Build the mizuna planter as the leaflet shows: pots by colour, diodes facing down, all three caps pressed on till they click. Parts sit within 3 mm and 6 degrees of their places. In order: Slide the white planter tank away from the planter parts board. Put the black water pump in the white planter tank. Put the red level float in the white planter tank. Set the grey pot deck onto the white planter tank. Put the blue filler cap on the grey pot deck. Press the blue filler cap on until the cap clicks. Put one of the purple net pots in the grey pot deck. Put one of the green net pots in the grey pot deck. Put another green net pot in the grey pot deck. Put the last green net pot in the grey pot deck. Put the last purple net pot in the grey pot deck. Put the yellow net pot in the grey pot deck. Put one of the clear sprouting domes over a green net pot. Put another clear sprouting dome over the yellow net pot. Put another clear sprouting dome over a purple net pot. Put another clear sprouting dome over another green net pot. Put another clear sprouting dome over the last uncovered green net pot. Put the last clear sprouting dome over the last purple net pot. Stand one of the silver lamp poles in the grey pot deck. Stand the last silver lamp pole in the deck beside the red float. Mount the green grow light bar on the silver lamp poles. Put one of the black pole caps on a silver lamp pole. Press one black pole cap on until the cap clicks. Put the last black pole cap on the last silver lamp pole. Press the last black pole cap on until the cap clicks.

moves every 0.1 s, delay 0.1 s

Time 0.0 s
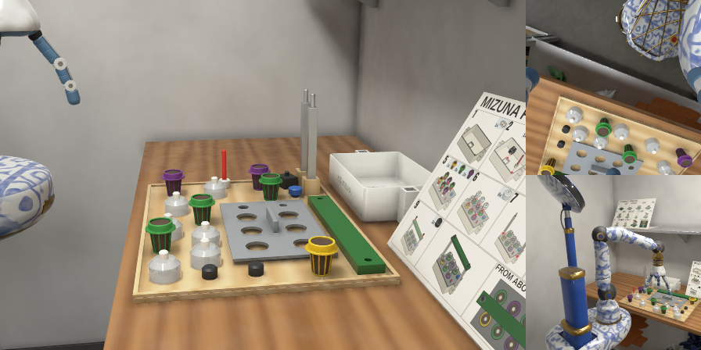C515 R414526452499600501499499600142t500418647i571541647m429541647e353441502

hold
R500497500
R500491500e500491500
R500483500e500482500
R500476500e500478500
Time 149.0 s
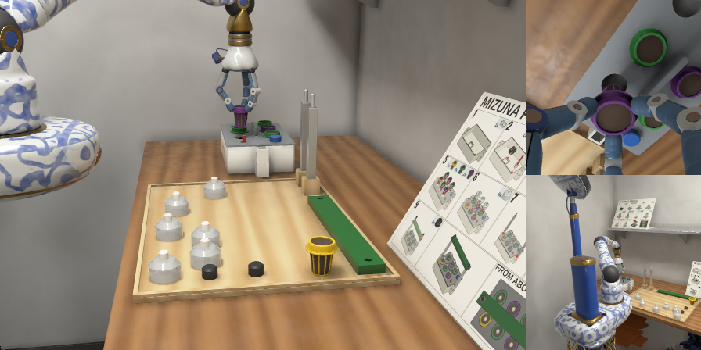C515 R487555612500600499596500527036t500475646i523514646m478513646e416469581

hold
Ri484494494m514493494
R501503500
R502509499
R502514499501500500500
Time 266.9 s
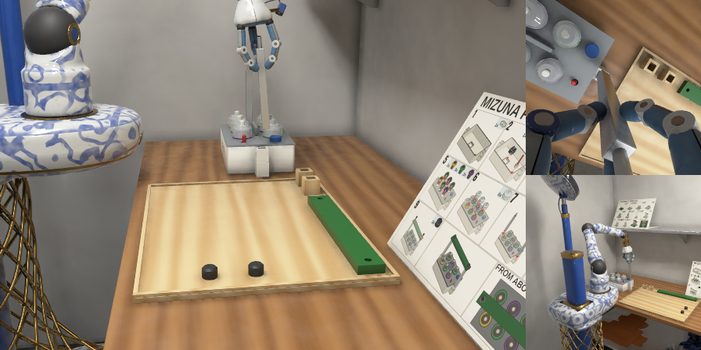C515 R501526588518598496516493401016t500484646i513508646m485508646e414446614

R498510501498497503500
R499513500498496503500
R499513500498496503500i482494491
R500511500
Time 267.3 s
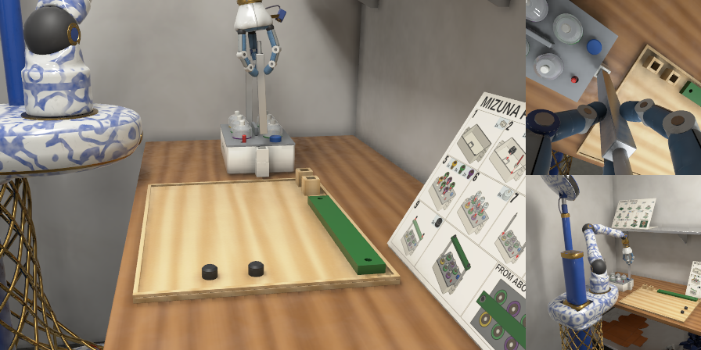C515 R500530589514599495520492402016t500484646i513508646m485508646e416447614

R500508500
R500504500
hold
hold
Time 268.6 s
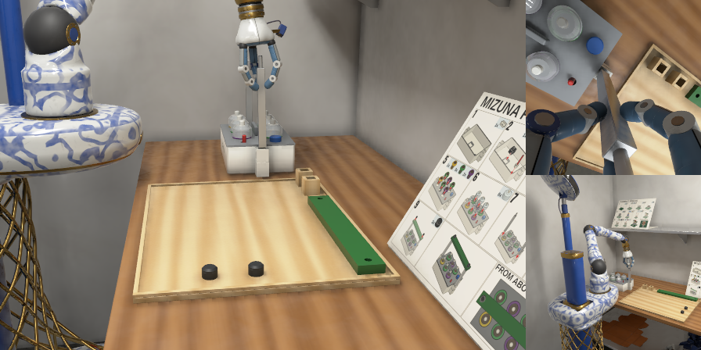C515 R500537588513599494521491403016t500484646i513508646m485508647e419450616

R501505500
R500504499
R500502500
hold
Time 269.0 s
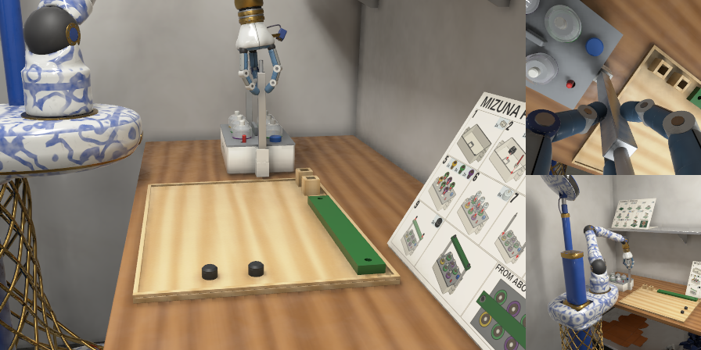C515 R501540589514599494522491403016t500485646i513508646m485508647e419450616

R500500500
hold
hold
R500505500
R500510500
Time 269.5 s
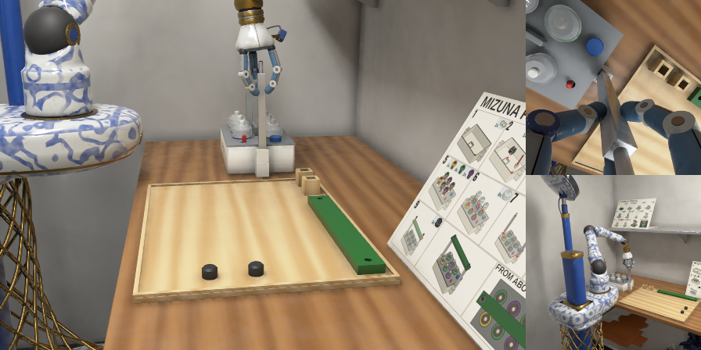C515 R501540589514599494522491403016t500485646i513508646m485508647e419450616

R500512500e504507505
R500511500
R500509500
R500506500
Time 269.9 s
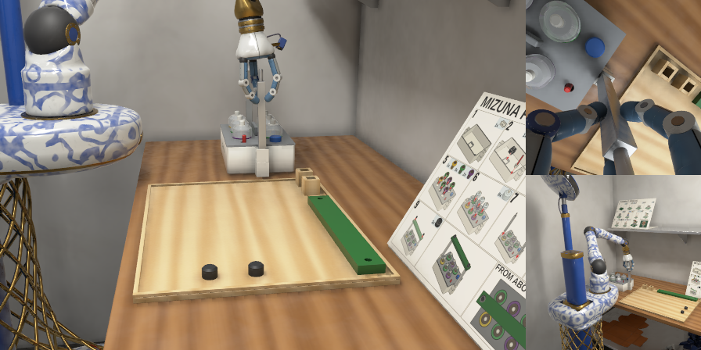C515 R501545589513599494522491403016t500485646i513508646m485508647e421453618

R500503500
R500503500
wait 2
Rt500505498i490497496m511495495
Rt500499500i499500500m501500500
Ri501500500m499500500
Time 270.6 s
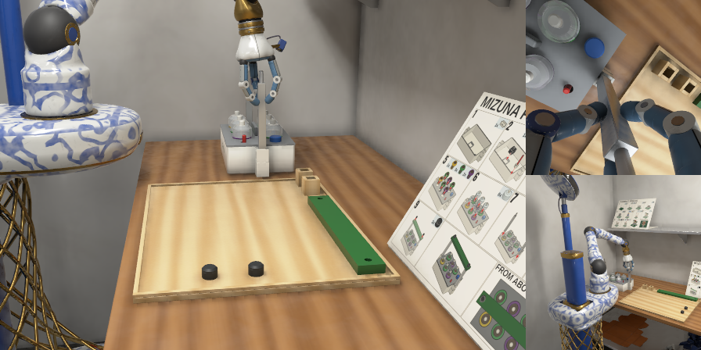C515 R501546589514599494521491403017t500485646i514508646m485509647e421453618

Rt500498500i501501500m499501500
Rt500498500i501501500m499501500
Rt500497500i502502500m498501500
Rt500491500i508505499m492504499
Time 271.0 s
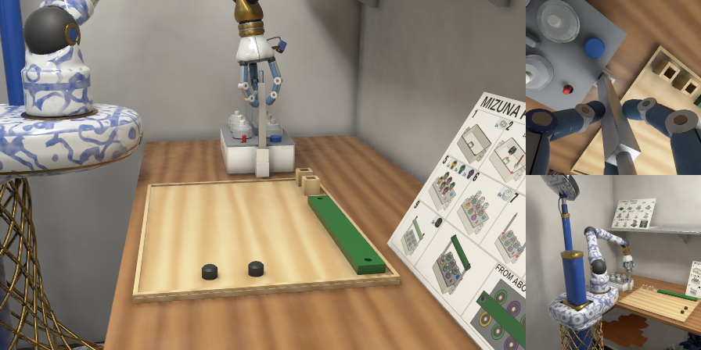C515 R501547589514599494522491403021t500482646i516509647m483510647e422453618

Rt500490501i510506500m491505500
Ri508504500m493504500
hold
Rt500498500
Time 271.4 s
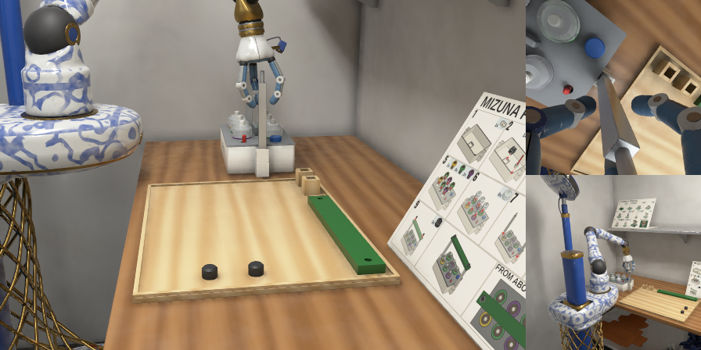C515 R501547589514599494522491403041t500472647i525514647m475514647e422453618

hold
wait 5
R500491500t500494500i505503500m495503500
R500480500t500489500i509506500m490506500
R499468499t500484500i514508500m486508500
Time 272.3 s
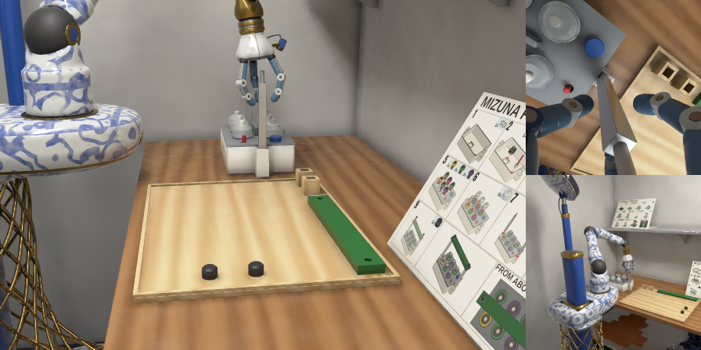C515 R501544589514599494522491403047t500468646i527516647m473516647e421453618

R497460498499499500500t500484500i514508500m486508500
R489463492499495501500
R482471484499490502500e482481486
R485485473498486502500
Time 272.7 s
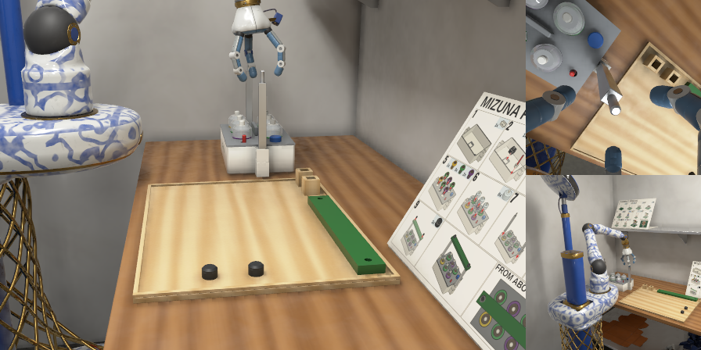C515 R498529587514599494527490404080t500451647i541524647m459524647e415446614

R493498466498483502500
R501506464498481502500
R505507465497481502500
R507508469497481501500
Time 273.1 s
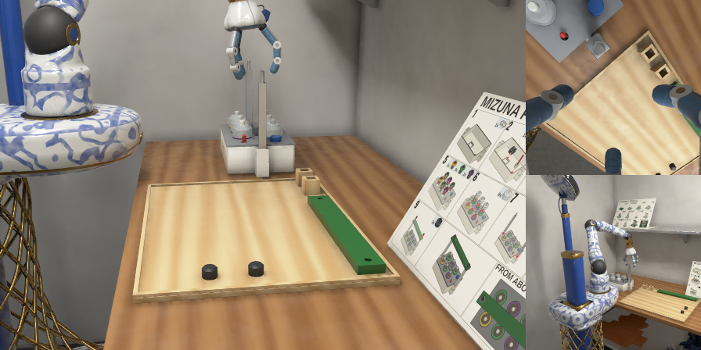C515 R495528572513599495550489414083t500450646i543524647m458524647e415439605

R508508471498481501500
R509508472498481501500
R509508473498482501500e519501485
R509509475498482501500
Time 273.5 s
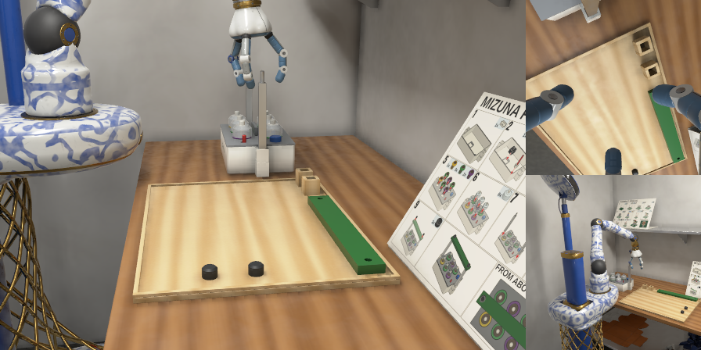C515 R499532560512599496573488432083t500450646i543524647m458524647e423437596

R510509476498481501500
R510509475498481501500
R510508476498481501500
R510509477498481501500
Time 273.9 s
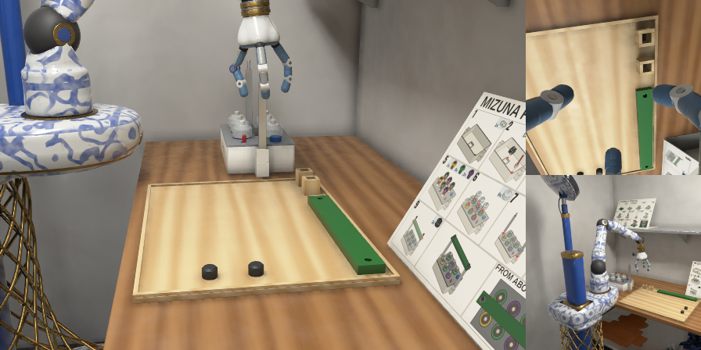C515 R503536549511599496589489456083t500450646i543524647m458524647e431438589

R510509478498481501500
R510509478498481500500
R510509478498481500500
R511509478499481501500
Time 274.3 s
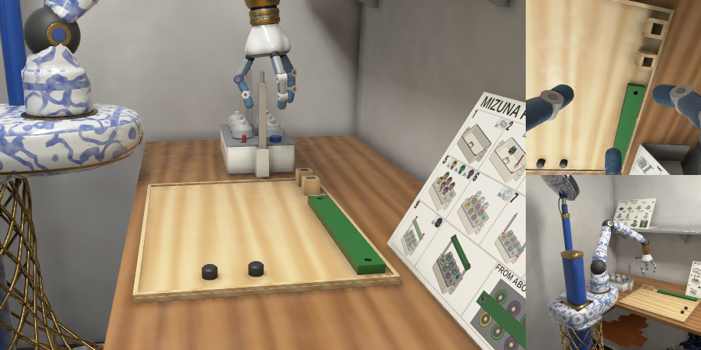C515 R507540540510599497598489483083t500450646i543524647m458524647e439441582

R511509478499481501500e517509486
R511510478498482500500
R510510479498482500500
R511510479498481500500
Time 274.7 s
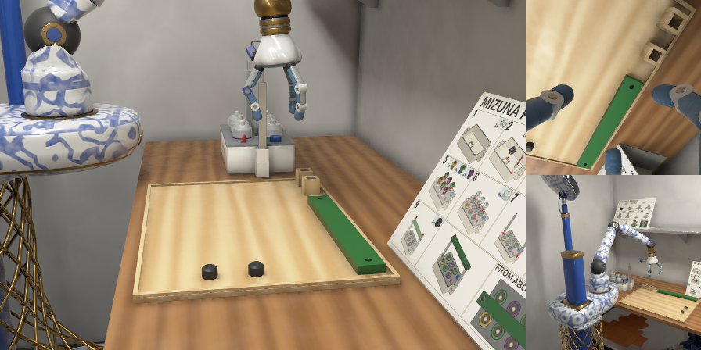C515 R512544531510600498599491511083t500450646i543524647m458524647e446445575

R511510478499481500500
R511510478499481500500
R511511478498481501500
R512512478498481501500
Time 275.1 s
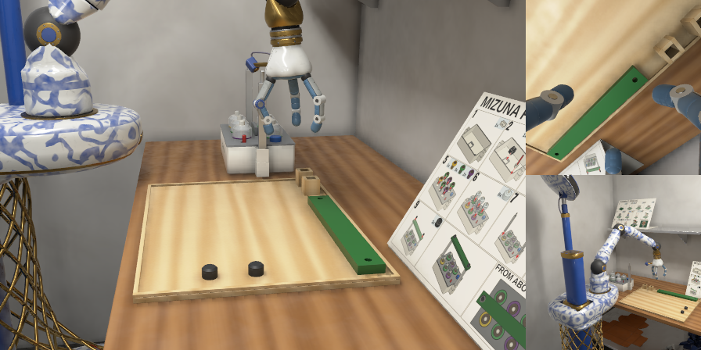C515 R517549521509600499592492539083t500450646i543524647m458524647e452449567

R512512478499481500500
R512512477499481500500
R513513476498481500500
R514515476499481500500
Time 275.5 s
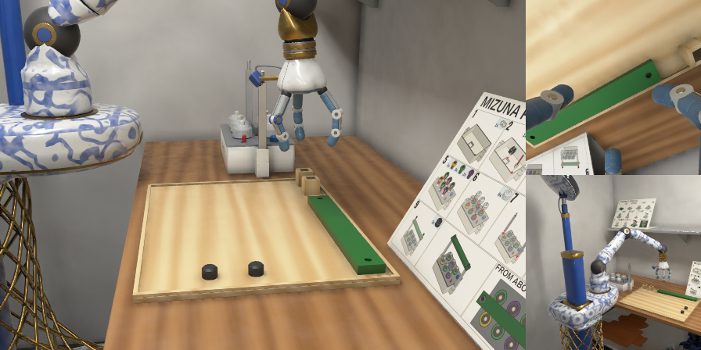C515 R522554512508600500577494564083t500450646i543524647m458524647e458455558

R514515476499481500500e512522479
R514517475499482499500
R515519475499482499500
R516521473498482500500
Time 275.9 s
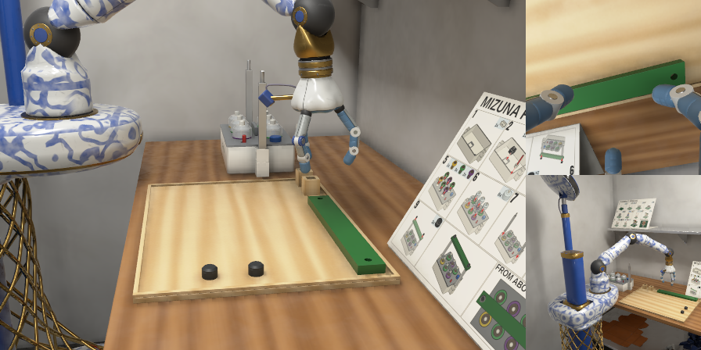C515 R528562502507600501556495582083t500450646i543524647m458524647e464465548

R515523474498483500500
R511523482499488499500
R507520489500494499500
R504511495500498499500
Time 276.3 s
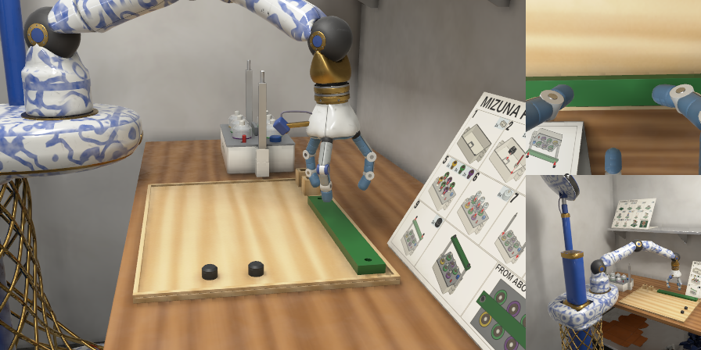C515 R534571492506600501537497593083t500450646i543524647m458524647e468479537

R501504498
hold
hold
R499506500
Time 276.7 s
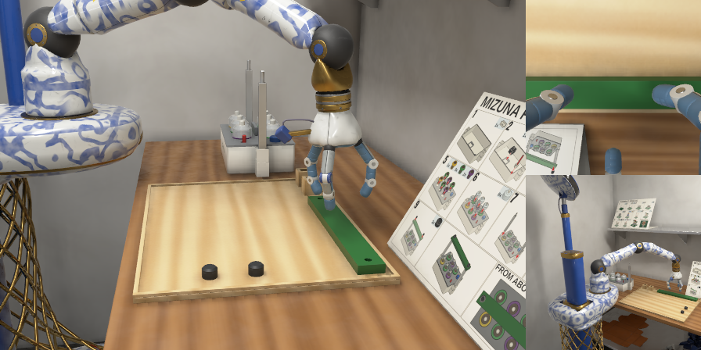C515 R534573492507600501537496593083t500450646i543524647m458524647e468482535

R497514499
R497521499499500499500
R499524500
R500523500
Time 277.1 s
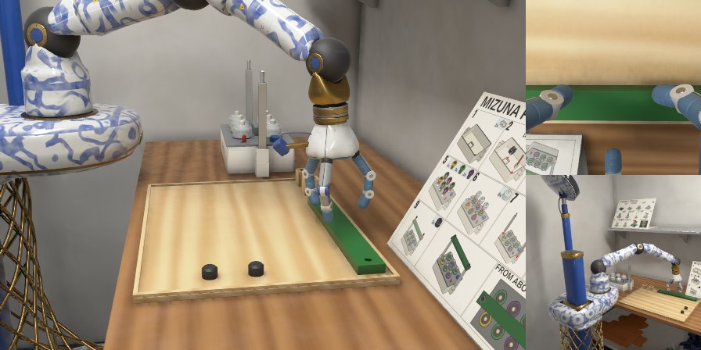C515 R533580491508600500536497593083t500450646i543524647m458524647e468483535

R500518499500500499500
R500513500
R500508500
R500505500
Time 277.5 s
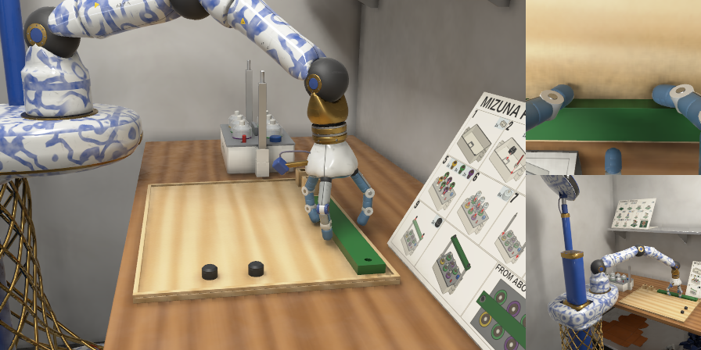C515 R534587491508600500536496593083t500450646i543524647m458524647e469488534

hold
hold
Rt500506500i495497500m505497500
Rt500511500i490495500m510495500
Rt500512500i490494500m510494500
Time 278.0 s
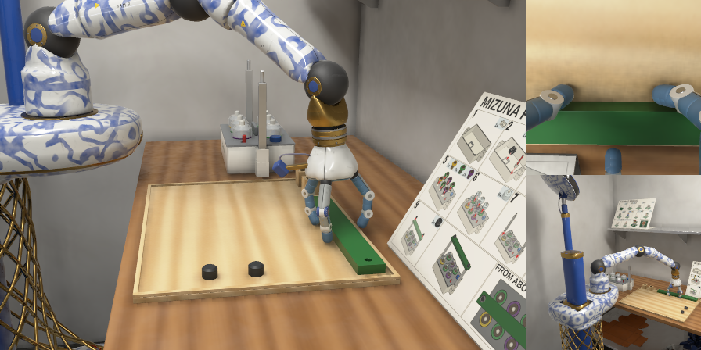C515 R533588491508600501536496593082t500451647i542524647m458524647e470488534

Rt500512500i490494500m511494500
Rt500511500i490494500m510494500
Rt500501499i498499499m503498498
Rt500502499i496499499m506496498
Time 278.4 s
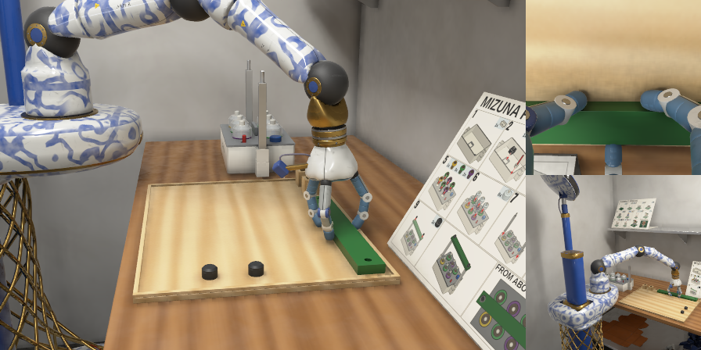C515 R533588491509600500536496593058t500464647i532518647m467519648e470488534

Rm506496497
Rt500507499i494498499m510494498
hold
Rt500506499
Rm509494498
hold
R500497500
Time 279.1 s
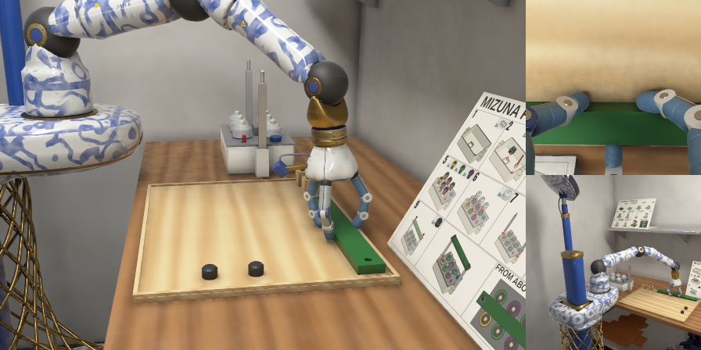C515 R533588491509600500537497593056t500465646i530516646m467520647e470488534

R500491500
R500486500
R499484500e499491506
R500486500i495500499m509493498
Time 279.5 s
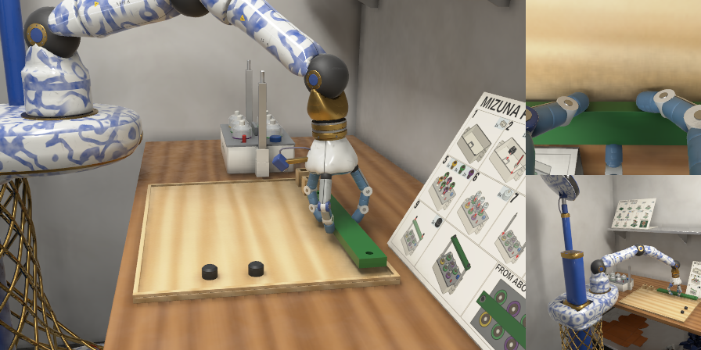C515 R533584491509600500537496593055t500466646i530516646m467520647e469486534

R500492501
hold
hold
Ri494501499
R500496502
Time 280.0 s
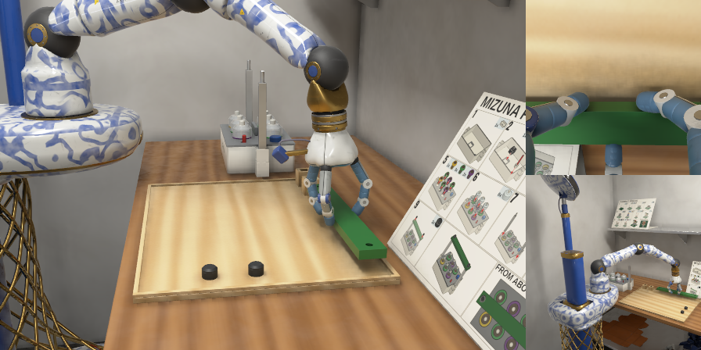C515 R533582491509600500536496593055t500466646i530516646m467520647e469484536

R499490505
R498483512i495498499m510494498
R497478521
R496474531
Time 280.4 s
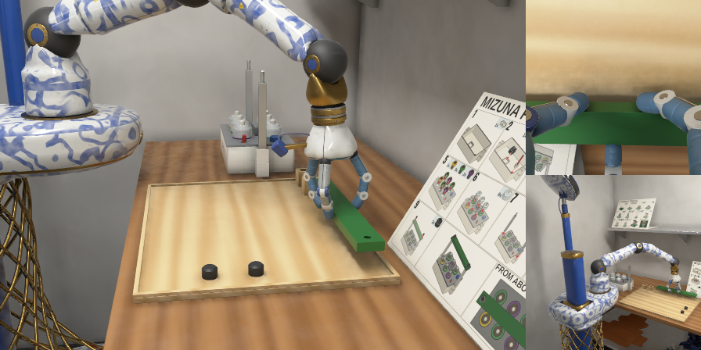C515 R533578494509600500537496593055t500466646i529516646m466519647e469481538

R494471539
R493470545
R493471547
R493472547500500500500
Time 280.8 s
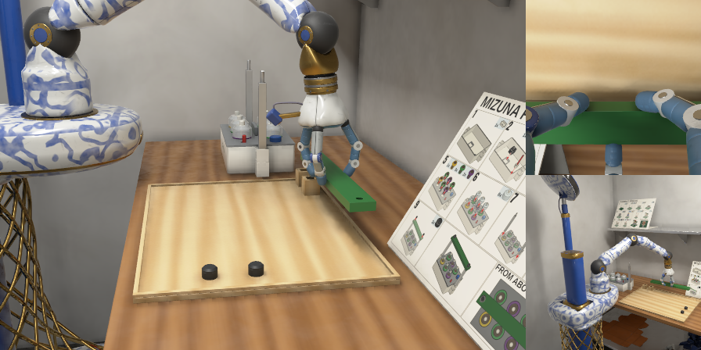C515 R531567509509600500536497593055t500466646i530515646m467519647e465466549

R492473548e484474533
R492473549e483477532
R492474548e482479529
R492475548i494501499
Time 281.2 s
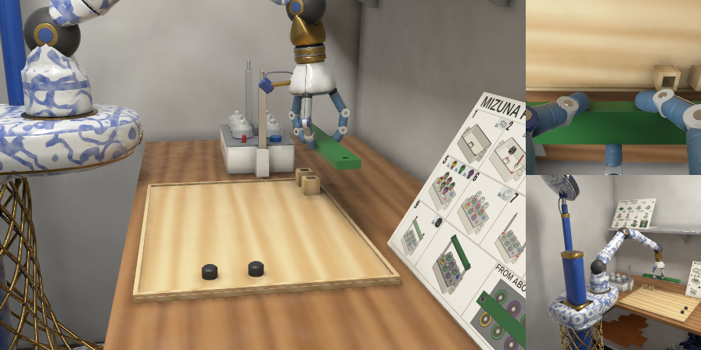C515 R528555530510600500537497593055t500466646i530515646m467519647e457455563

R491475549501501500500
R491475549
R490476548
R490477548
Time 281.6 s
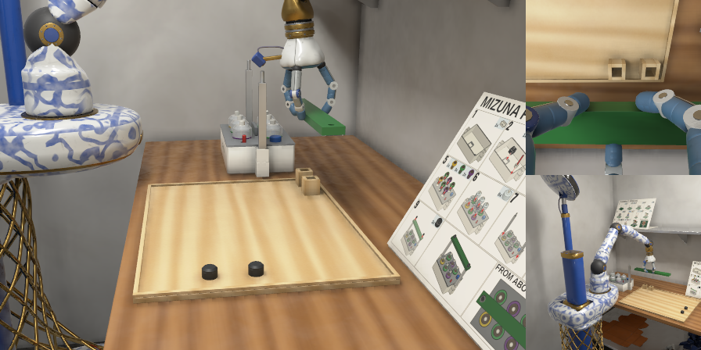C515 R524545550510599500537496593055t500466646i529515646m467520647e448446574

R490477549e479489521
R489477548
R488478549
R488479548500500500500
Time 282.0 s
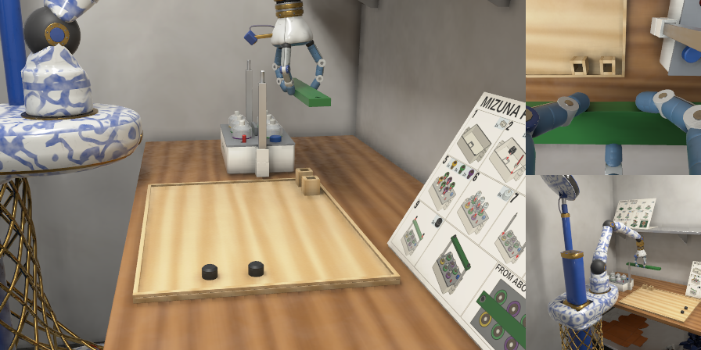C515 R519535571510599500537497593055t500466646i529515646m467520647e439441582

R487479548
R486479549501500500500
R485480549
R483482548e482497514
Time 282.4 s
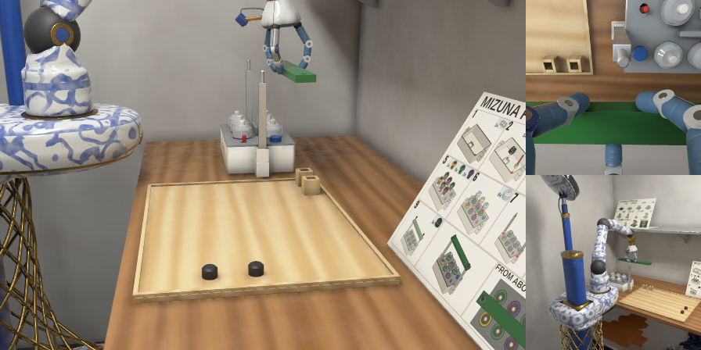C515 R515527589510599499538497593055t500466646i529515646m467520647e430437587

R482483548500500500500
R479485547
R475488545
R473492538
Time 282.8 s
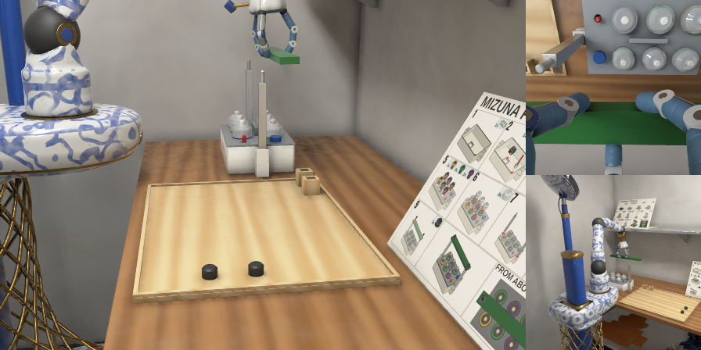C515 R506519613511599499538497593055t500466646i529515646m467520647e423436593

R474498528
R478503517501500500500
R482505507
R488504502
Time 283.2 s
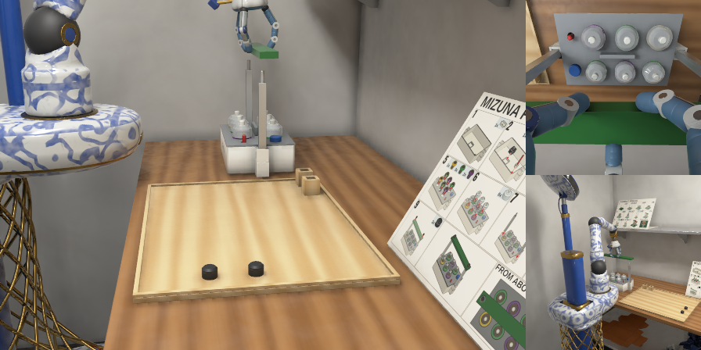C515 R495518625511599500538496593055t500466646i529515646m467520647e416434594

R494501500500500500500
hold
hold
hold
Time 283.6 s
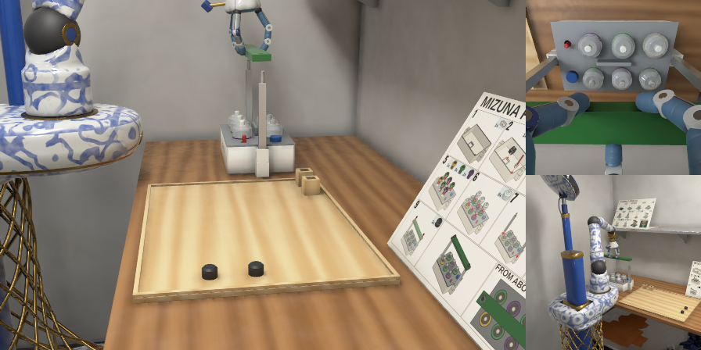C515 R492519626511599500538496592055t500466646i529515646m467520647e414433593

R503504500
R506507500499501500500
R505508500
R501507500500500499500i493501498m509493497
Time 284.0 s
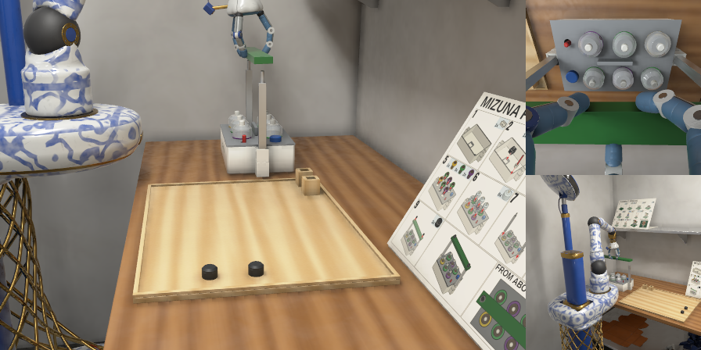C515 R494521626511599499539497592055t500466646i529515646m467520647e415434594

R499504500
hold
Ri496498499m510494497
hold
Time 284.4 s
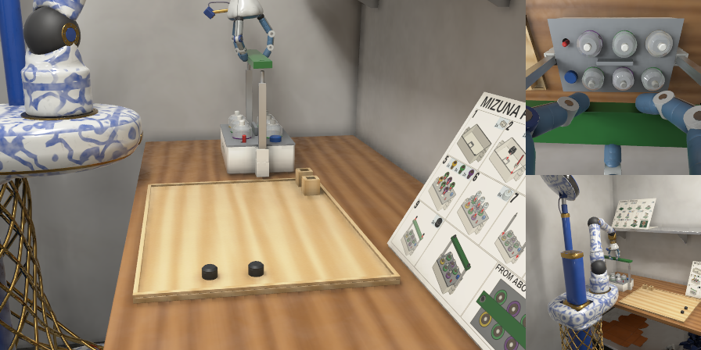C515 R493523626512599499538496592054t500466646i528516646m466519647e416434595

hold
R500502500499500500500
R499505501499499500500
R499507501
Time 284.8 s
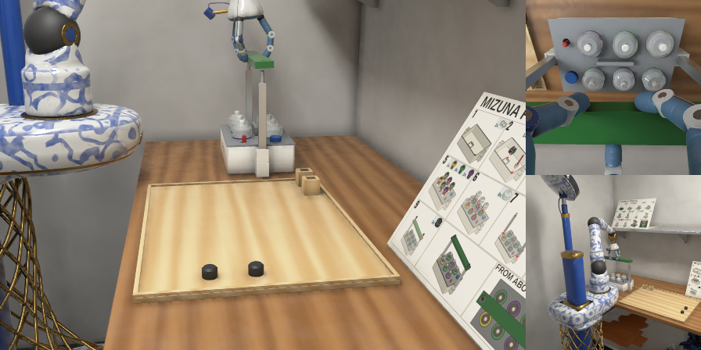C515 R493524626512599498538497592054t500466646i529514646m467519647e416434595

R500507500
R500506500i495501499m509494498
R499506500
hold
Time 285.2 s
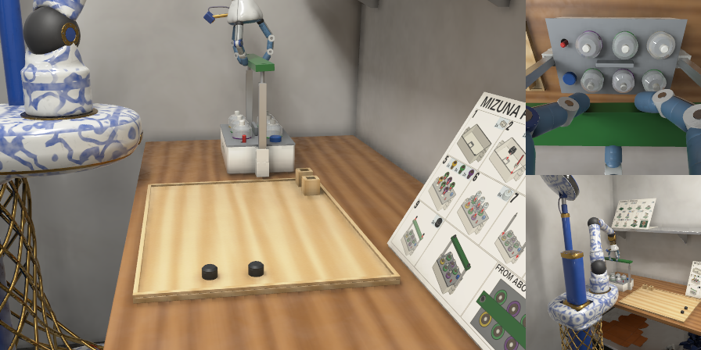C515 R493526626512599498538497593054t500467646i529514646m467519647e416435596

R500504500
hold
hold
R500499500
R500495500
